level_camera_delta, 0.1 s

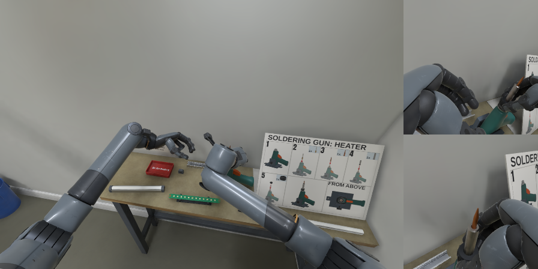R 108 540 498, -19 88 43, 91 0 42, 23, tips 17 27 124, 25 67 125, 6 66 124, -13 40 63. L -53 499 501, 75 54 -37, -45 1 -89, 27, tips 17 -25 123, 25 -68 125, 6 -68 124, -13 -41 67. Base. Camera 708, 0 63 78, 100 0 0

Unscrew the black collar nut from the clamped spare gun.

R501500501500455500485t501515496i499492498m500495498r500500498 L499500500500500500501t500499500i500500500m500500500r500500501 B500500500
